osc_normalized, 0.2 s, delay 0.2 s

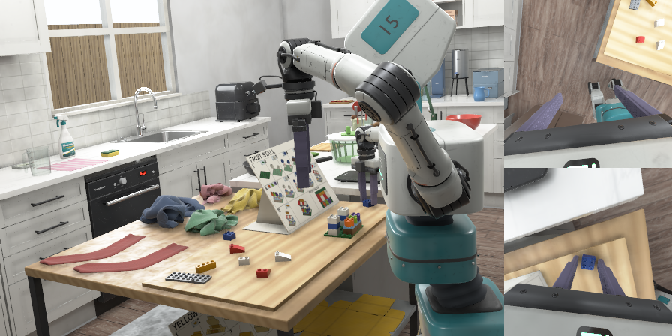R 137 -808 34, -1 -1 -100, -63 77 0, 47. L 326 181 371, 0 0 -100, 0 -100 0, 128. Base. Camera 260 1450 657, 14 -97 -20, -99 -12 -8

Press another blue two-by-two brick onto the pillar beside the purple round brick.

[0.004, 0.001, -0.002, 0.000, 0.000, 0.000, 0.70, 0.000, 0.000, 0.000, 0.000, 0.000, 0.000, -1.00, 0.000, 0.000, 0.000]
